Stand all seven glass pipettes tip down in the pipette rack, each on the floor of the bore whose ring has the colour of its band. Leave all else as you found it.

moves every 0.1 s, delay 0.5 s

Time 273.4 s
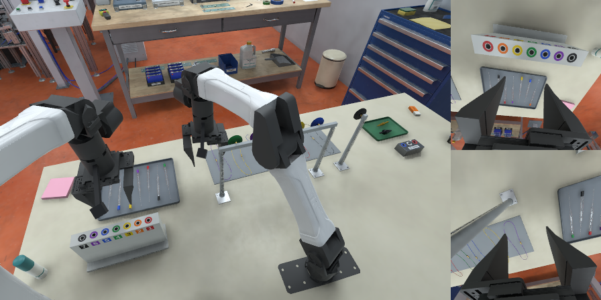C546 R485635366499600500403499476075 L431628326500600500403500476075

hold
R498500501501500500500
R495499503502500501500
R491497507504500503500
R486495510507500504460
R481490512510501505460
R477485513513502507460
R477477511514502508500
R480469507515502508500 L500500500500500500460
R485463501515503507500 L501501502500500500460
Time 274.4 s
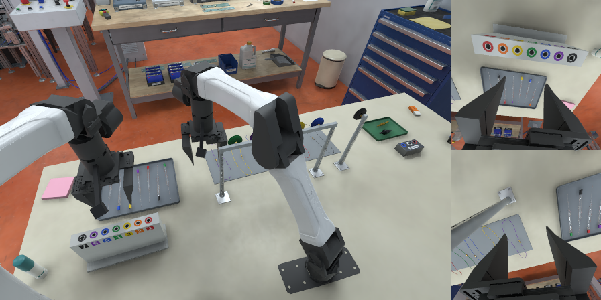C546 R483634367496600504403498475073 L431628326500600500403500476075

R491460494516503507500 L502503505500500500460
R496461487516503506500 L504507512499500500475
R500464481517503506500 L506511520
R501473477517502506500 L509515528499500501500
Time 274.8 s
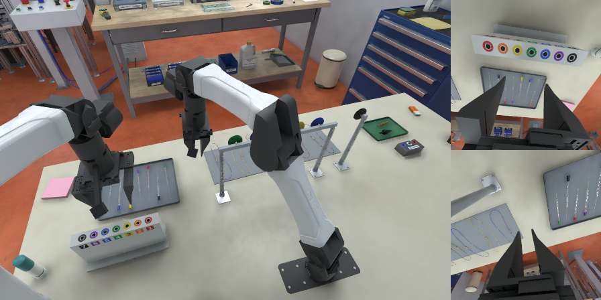C546 R475627372488597520403493476022 L431628326500600500403500476075

R502483473517501506500 L512517534
R501496471517500506500 L515520538
R501507471518499507500 L517523540501500500500
R502515473516499507500 L517524542502500500500
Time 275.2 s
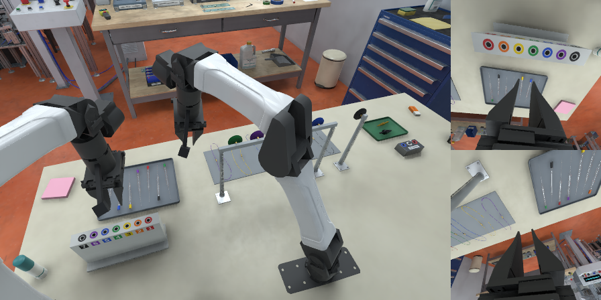C546 R472613369482590540403490478022 L432630329500600499403500476022

R503518476514499506500 L517524542503500500500
R503517480511499505500 L516523539503500500500
R502514486508499504500 L514521534503500500500
R501509492505499503500 L511516526503500500500
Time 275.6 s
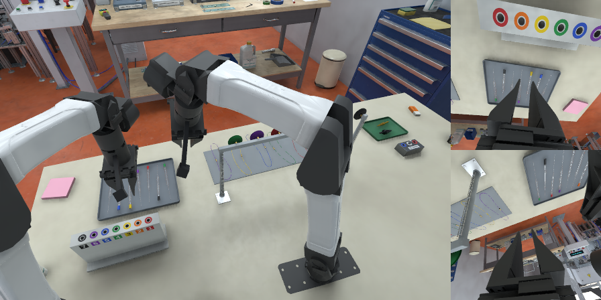C546 R473608358476577559404488477022 L437637342499600498403499477022

L507511518
L504506511
R501500500 L502503506501500500500
hold
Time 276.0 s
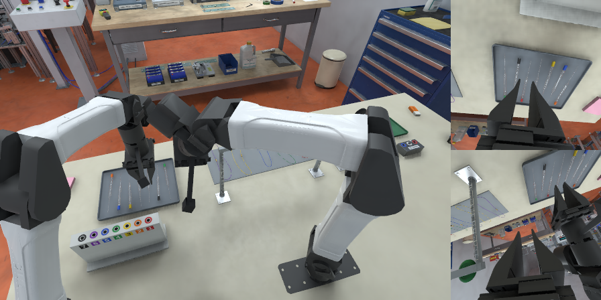C546 R474614350470564570405485473022 L444645357500600502403500477022

hold
L499501500500500501492
L499503503
L498506506
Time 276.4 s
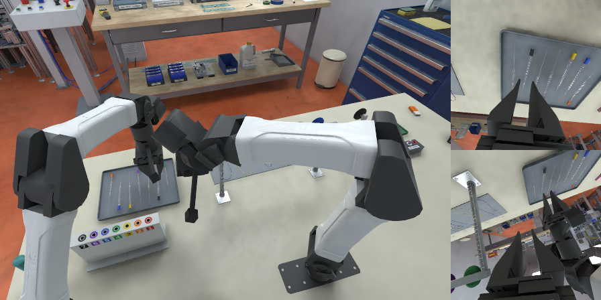C546 R474616348468562572405484472022 L446649363500600504403501477022

L496510510
L494514512500500500500
L493517512
L495518510
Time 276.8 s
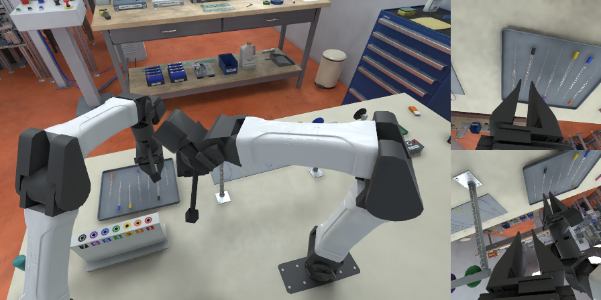C546 R474616348468562572405484472022 L446649363500600504403501477014

L497516506
L498514503
L499511501
L500507500
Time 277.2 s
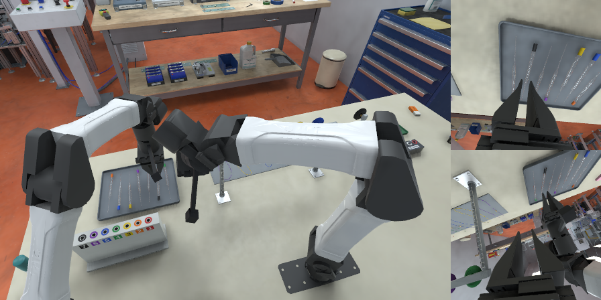C546 R474616348468562572405484472022 L444653367500600504403500477014

L500504500
L500502500500500500500
L500502500500500500493
hold
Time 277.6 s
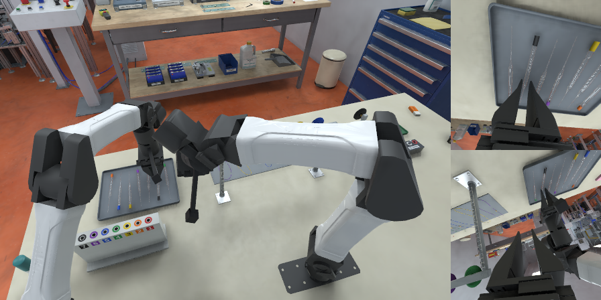C546 R474616348468562572405484472022 L443659369499600504403500476014

L500502500500500500500
hold
hold
hold
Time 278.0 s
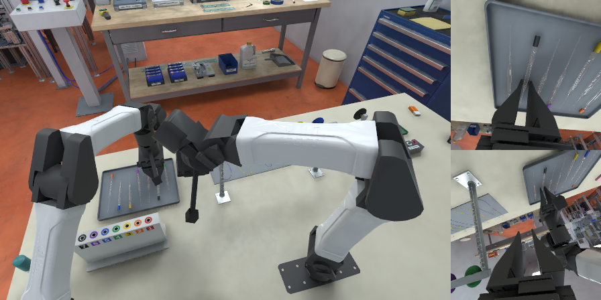C546 R474616348468562572405484472022 L443660369499600504403501476012

L500497500
L500492500
L500484499500498499500
L501478498500496497500
L502473495499493494500
L503472492498490492500
L503474489498487490500
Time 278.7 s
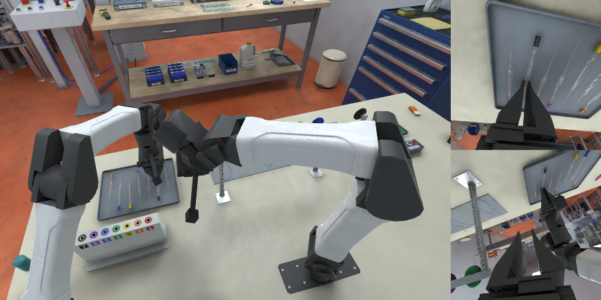C546 R474616348468562572405484472022 L443659369500600504403501476006

L504476487498485488500
L504477486497485487500
R499499500500500501506 L504477486496485487500
R498497498501500502500 L503478486496485487500
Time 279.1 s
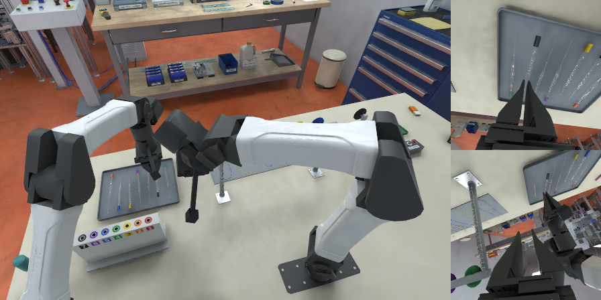C546 R474616348468562572405484472022 L444651368504600504405505470006

R497495495503500504500 L503478485496484487500
R495492492506501507500 L504478485496484486500
R493489488509501511500 L504477484496484486500
R491485484512501514500 L503476484495485486500
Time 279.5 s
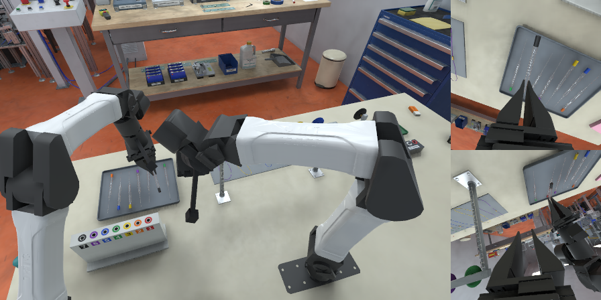C546 R474616348468562572405484472022 L445642363519598503414518453006

R490483482513501516500 L503476484495485486500
R490482481514501517500 L503476485495486486500
R490481481514501517500 L503476485495486486500
R491481481515502517500 L503476486494486486500
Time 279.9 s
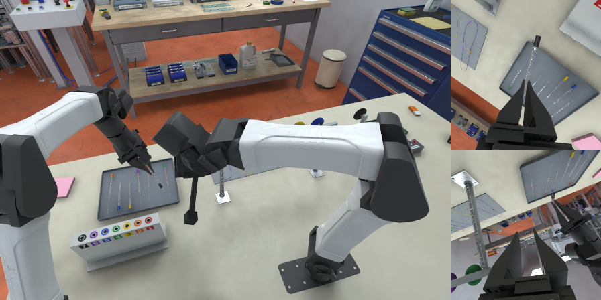C546 R473614346465556575406480471028 L446634357535594503429528436006

R491481481514501517500 L503477486494486486500
R491483481513501516500 L502478486494487487500
R492484484511501514500 L501481488495489489500
R495488487509501511500 L501486492497492492500
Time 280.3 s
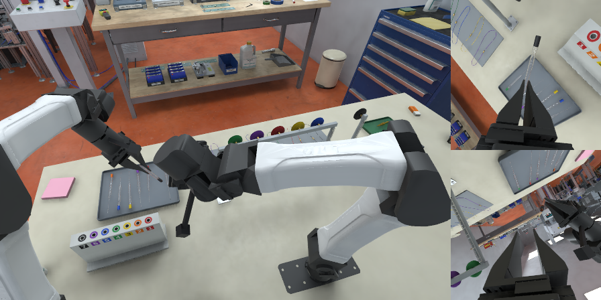C546 R469608339457535583411467468028 L447625351550586505448535422006

R497492491506501507500 L501491495498495494500
R498496495503500504500 L500495497
hold
hold
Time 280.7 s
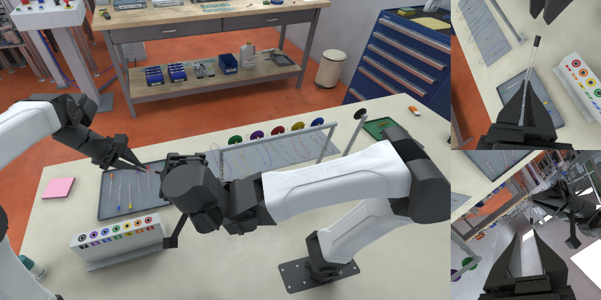C546 R466602333454513588418457463028 L448618347562578508466535413006

hold
R498501502
R496502504500501501500
R493503507500501502500
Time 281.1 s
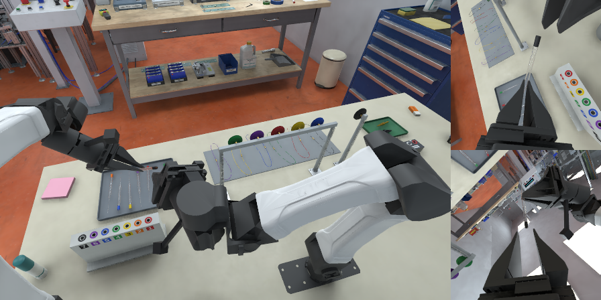C546 R465599329454500589422451460028 L448614344567573510476535409006

R490505511
R488506512500500502500
R487508513
R487508512
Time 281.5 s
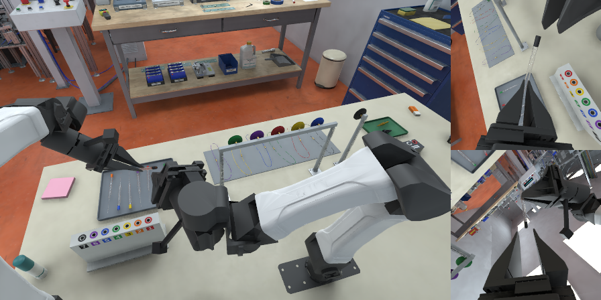C546 R464599330454500589422451460028 L448614344567573510476535409006

R488508511
R490506508
R493504506500500500500
hold
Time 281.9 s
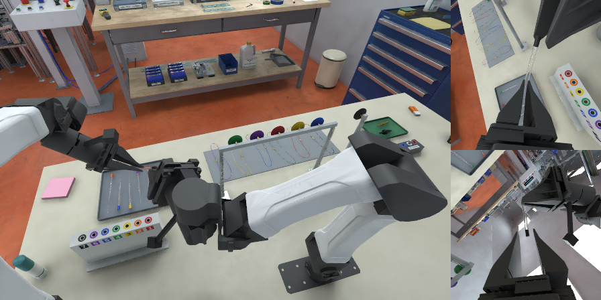C546 R460602334455499589423449461028 L448614344567573510476535409006

hold
hold
R499499500500500501479
R499499501
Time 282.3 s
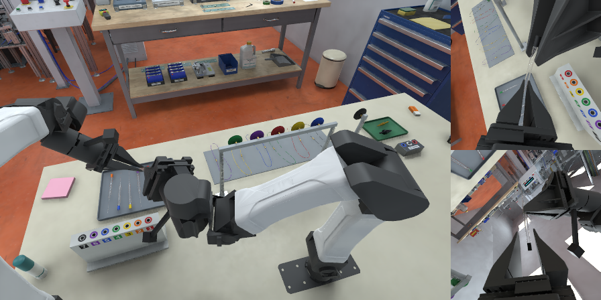C546 R457604338455499589423450461028 L448614344567573510476535409006

hold
hold
hold
hold
L501499499500500499512
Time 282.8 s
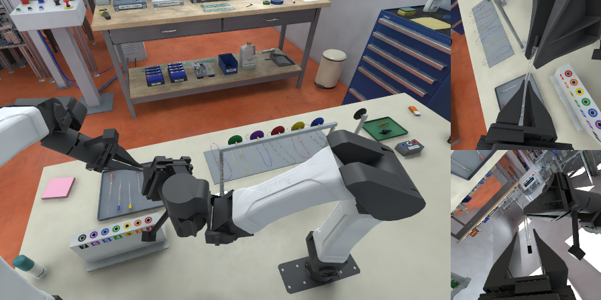C546 R456604338455499589423450461011 L448614344567573510476535409006

hold
hold
hold
L499498500500500500504
L496494499
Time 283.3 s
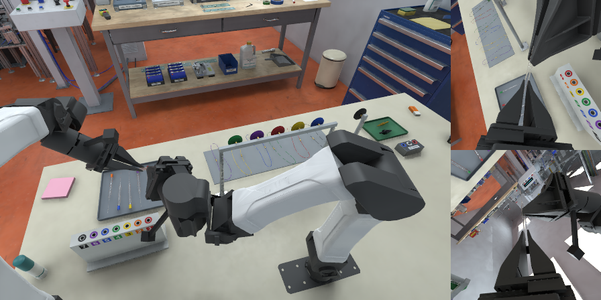C546 R456604338455499589424449460007 L448614344567573511476535409006

L491491498
L484491497502500501500
R500499500500499499500 L477494498505501503500
R498499499500498498500 L471501498508503505500
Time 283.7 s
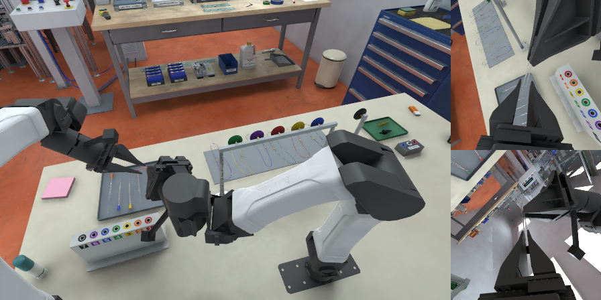C546 R456604338455499589424449460007 L448614344567573510476535409022

R495498495500496496500 L466509499512504507500
R491497491500493493500 L462517499514505508500
R488495489501490491500 L460523499515506510500
R486493486501487488500 L459526499515507511500
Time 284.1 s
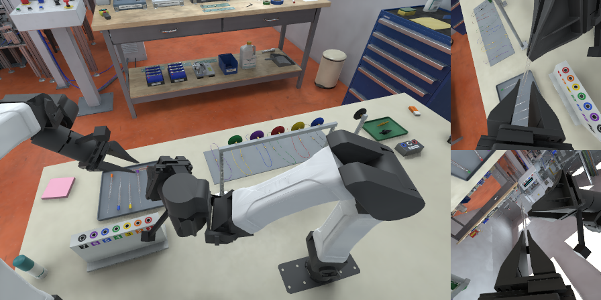C546 R456604338454499589423449460007 L443611344566574512475537410022

R484493484501485487500 L459527497515507512500
R483494483501485486500 L460526494514506513500
R482495482501485486500 L460526492513506514500
R481494482501485486500 L459526490512507514500
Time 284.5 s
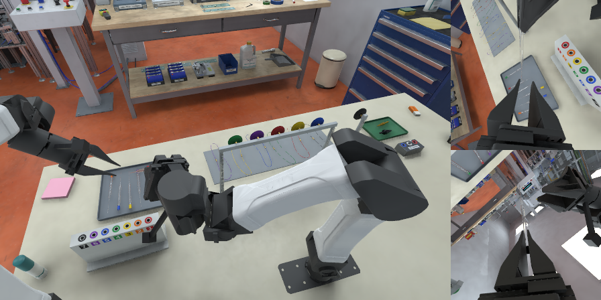C546 R453603335447502585423456454007 L429616343560577521466548419022

R480495482501485485500 L460526490510507514500
R479496481501485485500 L464524490509507513500
R479497480501485485500 L471519492507505510500
R478498480501485486500 L479513494505504507500
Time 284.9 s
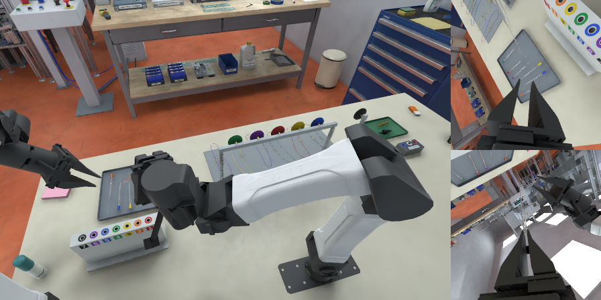C546 R447600329433511573428469438007 L414626342549581531451555432022

R478499479501486486500 L488507496503502505500
R478500479501486486500 L494503498
R479500478501485485500
R480500479501485486500
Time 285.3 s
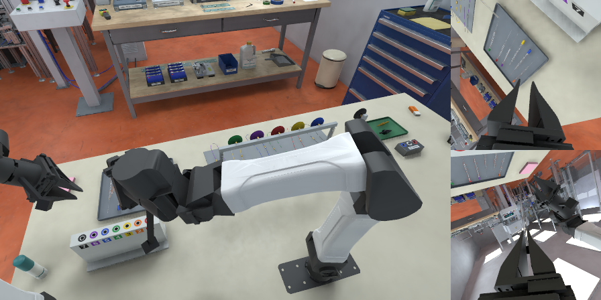C546 R439598322423524559437483425007 L401635338538584538437554444022

R482500481502485486500
R485500483502486486500
R488501485501486486500
R491501487501487487500
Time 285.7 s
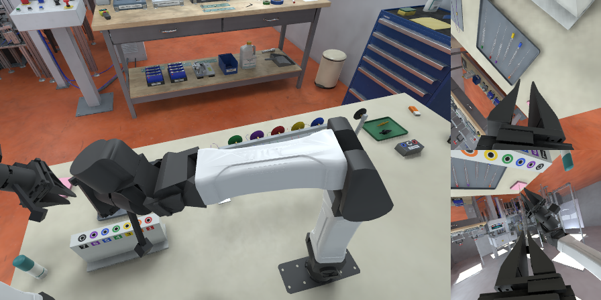C546 R430597314419537545450494414007 L398637337536585539434552446022

R494502489501490490500
R496501493501493493500
R498501496500496496500
hold
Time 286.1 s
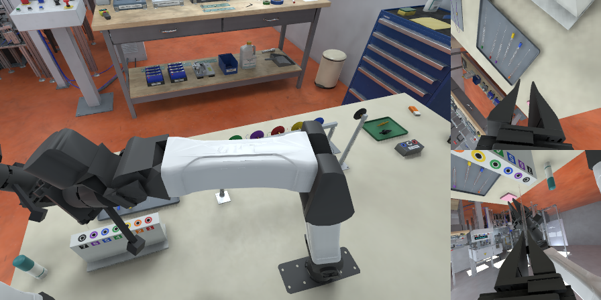C546 R424597308419551530466502406007 L398637337536585539434552446022

hold
hold
R497502501500499499500
R494504502500499498500
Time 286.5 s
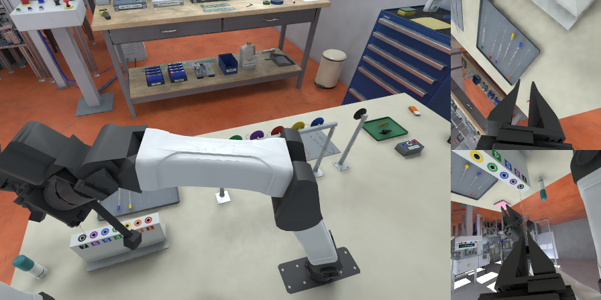C546 R422597305422558522477506403007 L398637337536585539434552446022

R489506503500500498500
R486507504499501497500
R487506504
R491504504499500498500
R495502502
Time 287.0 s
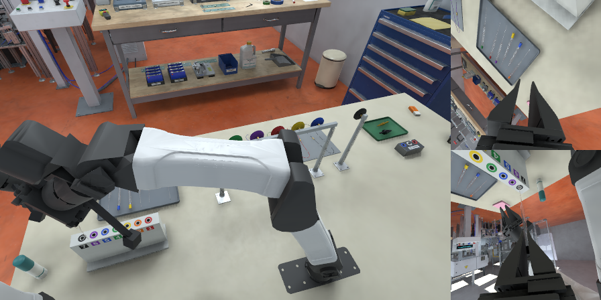C546 R421597305422559522477506403007 L398637337536585539434552446022

hold
R499501501
hold
hold
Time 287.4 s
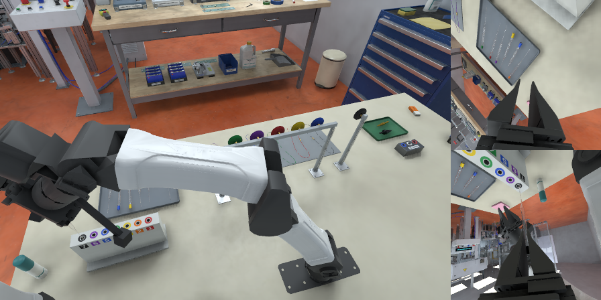C546 R417599307424562522477506403007 L398637337536585539434552446022

R499503500
R499505501
R499507501500500499500
R499507501500500499500
